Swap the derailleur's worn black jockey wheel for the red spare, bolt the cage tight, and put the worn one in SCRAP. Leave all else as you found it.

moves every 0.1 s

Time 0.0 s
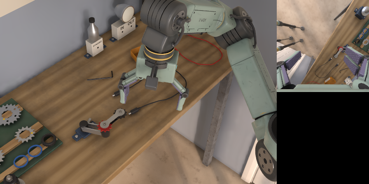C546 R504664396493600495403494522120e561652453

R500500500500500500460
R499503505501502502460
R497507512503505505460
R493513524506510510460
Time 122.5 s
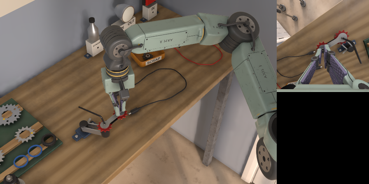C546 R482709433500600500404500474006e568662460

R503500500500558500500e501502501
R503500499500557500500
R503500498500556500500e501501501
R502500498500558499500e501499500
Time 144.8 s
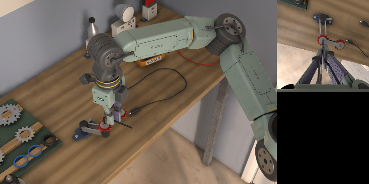C546 R478702417501600500545500589003e557660455

R508492509500491501500
R516493517500484501500
R521497523500479500500
R523500525500477499500
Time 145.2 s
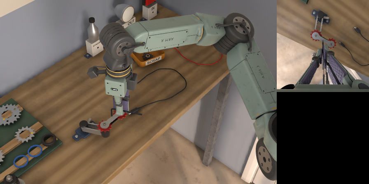C546 R483700423499600500526500597003e564662459

R523501525500476499500
R517502519500482500500
R511503512501488500500
R504502505
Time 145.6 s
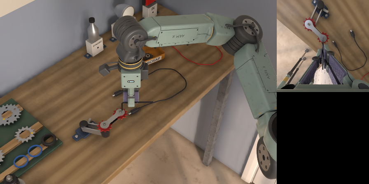C546 R491701432500600500497500600003e572667463

R501501501500499499500
hold
hold
R498500500
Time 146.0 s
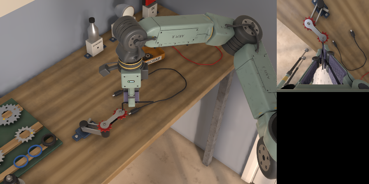C546 R491701432500600500497500600003e572667463

R496501500
R496503501
R496504501
R497503500
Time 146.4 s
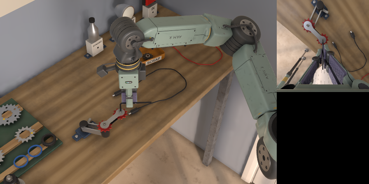C546 R490702432501600500497500600003e570667463

R499502499500501500500
R500502498500507500500
R500502496500514500500
R500502495500518500500
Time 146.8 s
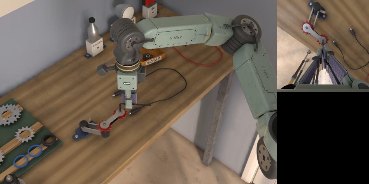C546 R490702431500600500511500599003e571666463

R500502495500519500500
R499502496500519500500
R499501496500518499500
R499501496499519499500
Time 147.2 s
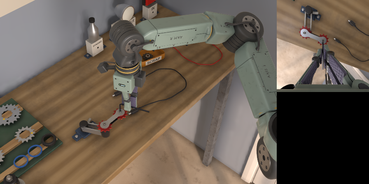C546 R489702429500600500538500592003e571663461

R499501496499519500500e499497498
R498502496500519500500
R498501496500519499500
R498501497500519499500
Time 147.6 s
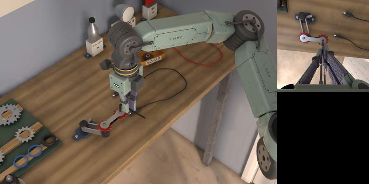C546 R488702427500600500560500580003e571660460

R498501497500518500500
R497500497500518500500
R497500497500518500500e495501499
R497500497500518500500e493508502
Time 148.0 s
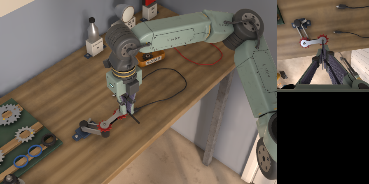C546 R487703426500600501581500559003e570658459

R497500498499518500500
R498500498499512500500
hold
hold
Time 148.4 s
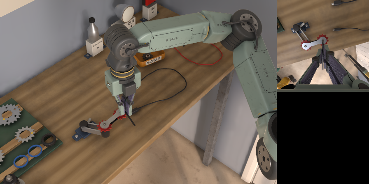C546 R486703426500600500588500547003e568659459

R502500501500494500500
R503500501500489500500
R502500501500492500500
R501501500
